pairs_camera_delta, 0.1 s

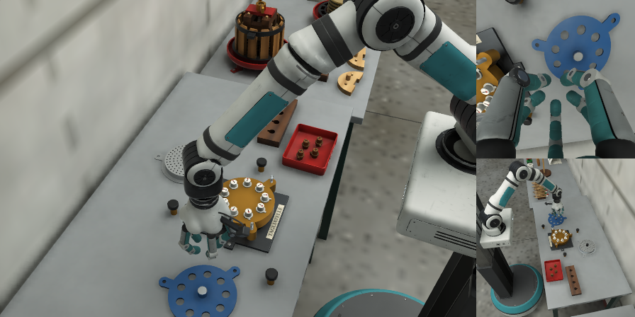R -70 188 1076, -1 71 70, -100 -1 -1, 33, tips 0 -25 146, 24 -8 146, 15 20 146, -14 20 146, -23 -8 146. Base. Camera 1010, 2 -72 -69

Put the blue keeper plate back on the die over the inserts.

position x=-8 y=+52 z=-12 rotation rx=-0.2 ry=-9.5 rz=-8.9 grip=+1 thumb thumb_x=+0 thumb_y=+0 thumb_z=+0 index index_x=+0 index_y=+0 index_z=+0 middle middle_x=+0 middle_y=+0 middle_z=+0 ring ring_x=+0 ring_y=+0 ring_z=+0 little little_x=+0 little_y=+0 little_z=+0 | base forward=+0 left=+0 turn_left=+0.0
